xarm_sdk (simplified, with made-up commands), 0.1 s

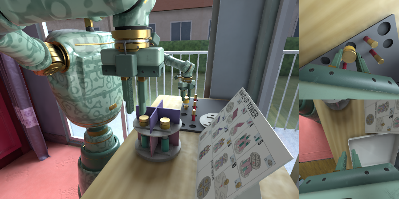R 532 -338 330, -1 0 -100, 97 23 -1, 17. L 446 394 74, 0 0 -100, 54 84 0, 39. Base. Camera 704 -593 469, -45 82 -37, 88 47 -4
right.set_servo_cartesian([532.2, -338.1, 330.5, -179.5, -0.2, 103.1])
right.set_gripper_position(130)
left.set_servo_cartesian([445.6, 393.8, 73.6, 179.7, 0.1, 147.1])
left.set_gripper_position(303)
base.move(0.0, 0.0, 0.0)

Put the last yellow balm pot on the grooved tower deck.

right.set_servo_cartesian([532.3, -338.5, 330.3, -179.5, -0.2, 103.2])
left.set_servo_cartesian([447.8, 365.3, 110.4, 179.8, 0.0, 147.1])
left.set_gripper_position(281)
base.move(0.0, -0.2, 0.0)
